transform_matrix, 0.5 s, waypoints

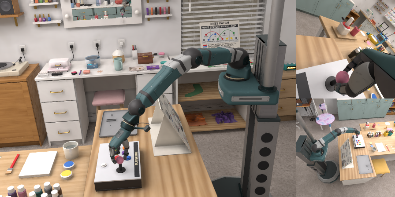R 629 518 118, 0 0 -100, 75 66 0, 19, tips 17 23 124, 14 71 125, 7 44 69. Base. Camera 365 1611 899, 11 -91 -41, -99 -9 -5
matrix: -0.660 0.751 0.004 0.629 0.751 0.660 0.001 0.518 -0.002 0.003 -1.000 0.118; gripper: 0.019; thumb: 0.017 0.023 0.124; index: 0.014 0.071 0.125; middle: 0.007 0.044 0.069
base: 0.000 0.000 0.000

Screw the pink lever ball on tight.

matrix: -0.661 0.751 0.002 0.629 0.751 0.661 0.001 0.518 0.000 0.002 -1.000 0.118; gripper: 0.011; thumb: -0.005 0.030 0.124; index: 0.035 0.064 0.125
